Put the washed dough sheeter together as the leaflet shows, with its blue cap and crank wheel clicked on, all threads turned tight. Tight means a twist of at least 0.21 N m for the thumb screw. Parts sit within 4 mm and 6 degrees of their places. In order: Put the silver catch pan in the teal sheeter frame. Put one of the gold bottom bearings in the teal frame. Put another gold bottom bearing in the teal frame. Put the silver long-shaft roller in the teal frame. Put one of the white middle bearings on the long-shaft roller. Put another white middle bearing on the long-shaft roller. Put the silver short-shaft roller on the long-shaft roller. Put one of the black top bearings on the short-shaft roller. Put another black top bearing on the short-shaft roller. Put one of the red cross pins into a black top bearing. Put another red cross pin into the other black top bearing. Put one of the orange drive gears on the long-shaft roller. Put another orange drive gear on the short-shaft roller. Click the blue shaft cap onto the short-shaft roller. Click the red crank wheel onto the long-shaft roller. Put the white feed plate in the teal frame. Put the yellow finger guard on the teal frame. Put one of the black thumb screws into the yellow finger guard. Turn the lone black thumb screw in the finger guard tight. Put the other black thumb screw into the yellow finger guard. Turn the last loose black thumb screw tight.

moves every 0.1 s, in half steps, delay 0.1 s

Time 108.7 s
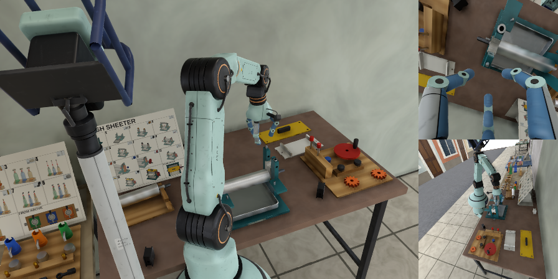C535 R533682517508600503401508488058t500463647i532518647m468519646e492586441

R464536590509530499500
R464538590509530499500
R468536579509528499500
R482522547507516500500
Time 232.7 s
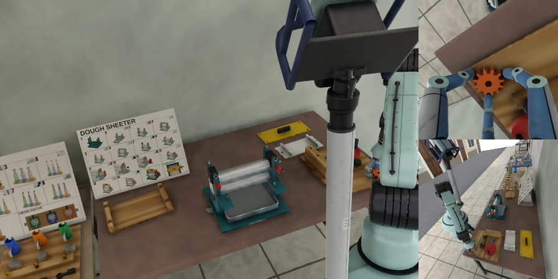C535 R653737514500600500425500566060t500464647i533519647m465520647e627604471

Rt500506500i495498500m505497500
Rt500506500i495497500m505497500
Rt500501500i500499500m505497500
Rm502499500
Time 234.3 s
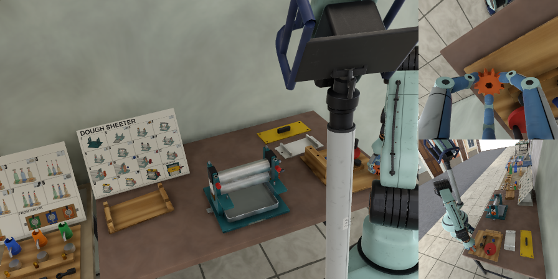C535 R652731514499600499425499566037t500475645i522514645m477515645e625601468

R450448502484506522500
R442464502481506528500
R438472503481506531500
R440476502481506531500
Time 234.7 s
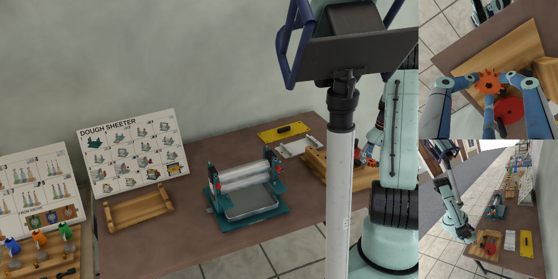C535 R641721513482598488428495569036t500475645i522514645m477516645e623598466

R438480500482506533500
R438482500482506533500
R437482501483506534500
R438484500483506534500
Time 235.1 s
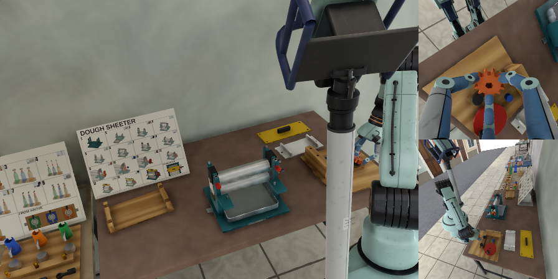C535 R627716513460588477433489573036t500475645i521514645m477516645e623601469

R438484500483506534500
R438486500486506535500
R440486502487506537500
R440486499487504537500
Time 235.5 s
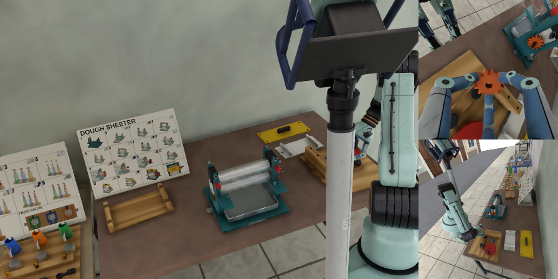C535 R612712513438572469440481578037t500475645i522514645m477515645e624606474

R440486499488504535500
R437488498488504535500
R440488499488506535500
R440488499488506535500
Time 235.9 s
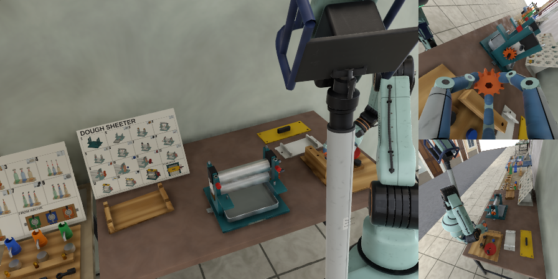C535 R598708512421551466448474581037t500475645i522514645m476515645e624612479

R438490500491504536500
R440490499493504535500
R439490497493506535500
R440490499493506535500
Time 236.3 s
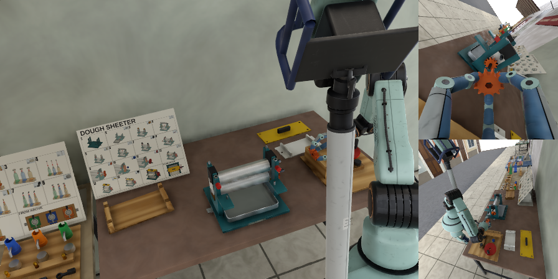C535 R585705512410526465458467585037t500475645i522515645m476515645e623618484

R443490499493506535500
R452492498495504531500
R467496499498504521500
R483498500498502511500
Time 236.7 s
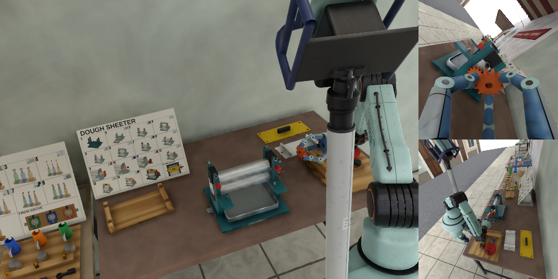C535 R573702512405503468469462587037t500475645i522515645m476515645e619625489

R492498499
hold
hold
hold
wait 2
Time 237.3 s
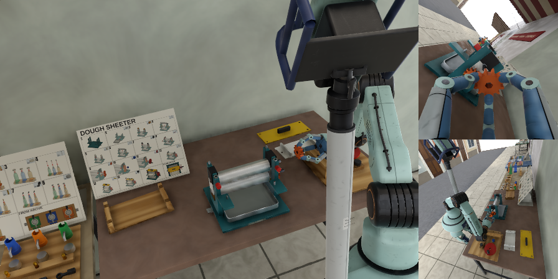C535 R571702512405500468471462588037t500475645i522515645m476515645e618627490

hold
R480506492
R461512484502502499500
R452516481503502498500
R453514482
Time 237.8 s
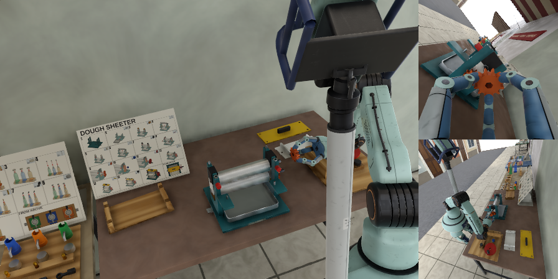C535 R566704510405501469471461588037t500475645i522515645m476515645e615626490

R456512483502500499500
R460508485
R467504489
R477502492
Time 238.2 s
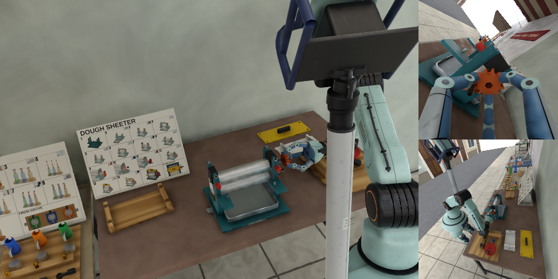C535 R556706506405502469471460587037t500475645i522515645m476515645e610626490

R483500493
R484500494
hold
R496500498
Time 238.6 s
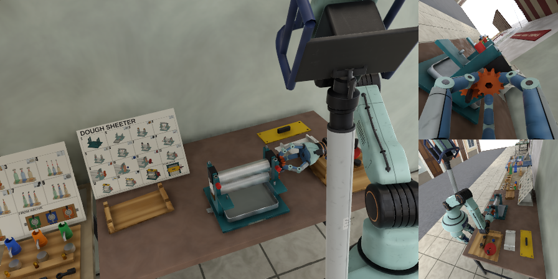C535 R552706505405502469471460587037t500475645i522515645m476515645e607625490

hold
hold
R500500500510500503500
R500500500518500504500
R500500500522500506500
